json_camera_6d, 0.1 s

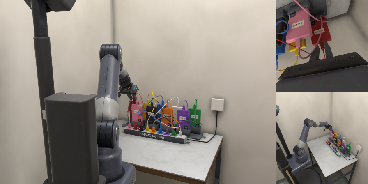R -31 42 1640, 29 62 73, -90 -9 43, 20. Base. Camera 590, -1 -97 -22
{"arm": {"position": [-0.031, 0.042, 1.640], "rotation": [-0.332, 0.779, -0.531, -0.897, -0.088, 0.432], "gripper": 0.020}, "base": [0.000, 0.000, 0.000]}

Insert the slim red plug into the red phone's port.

{"arm": {"position": [-0.031, 0.043, 1.640], "rotation": [-0.332, 0.779, -0.531, -0.897, -0.087, 0.433], "gripper": 0.027}, "base": [0.000, 0.000, 0.000]}
